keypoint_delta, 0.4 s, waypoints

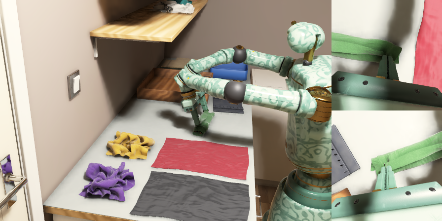R 218 688 1662, 33 94 -13, -41 1 -91, 2. L 164 690 1495, 32 94 -13, -33 -2 -94, 2. Base. Camera 740, 1 39 92, 100 -3 0

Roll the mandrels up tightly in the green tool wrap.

R498501500503499505499500497 L499500499497501498500501506 B500500500
